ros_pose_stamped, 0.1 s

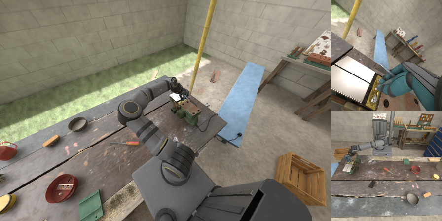R 378 -351 974, 2 -5 -100, -30 -95 4, 2, tips 12 31 104, 20 43 105, 5 47 105. Base. Head -38 52. Camera -1 112 1559, 49 -39 -78, -62 -78 0
pose: {position: {x: 0.3781, y: -0.3507, z: 0.9743}, orientation: {x: 0.988, y: -0.150, z: 0.014, w: 0.024}}
gripper: {position: 0.0018}
thumb: {thumb_x: 0.0124, thumb_y: 0.0310, thumb_z: 0.1043}
index: {index_x: 0.0201, index_y: 0.0435, index_z: 0.1054}
middle: {middle_x: 0.0048, middle_y: 0.0474, middle_z: 0.1047}
base: {forward: 0.0000, left: 0.0000, turn_left: 0.000}
head: {pan: -0.669, tilt: 0.899}

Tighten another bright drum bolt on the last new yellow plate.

pose: {position: {x: 0.3779, y: -0.3505, z: 0.9731}, orientation: {x: 0.988, y: -0.150, z: 0.014, w: 0.024}}
gripper: {position: 0.0008}
thumb: {thumb_x: 0.0120, thumb_y: 0.0305, thumb_z: 0.1043}
index: {index_x: 0.0201, index_y: 0.0436, index_z: 0.1055}
middle: {middle_x: 0.0048, middle_y: 0.0479, middle_z: 0.1052}
base: {forward: 0.0002, left: 0.0000, turn_left: 0.000}
head: {pan: -0.667, tilt: 0.899}
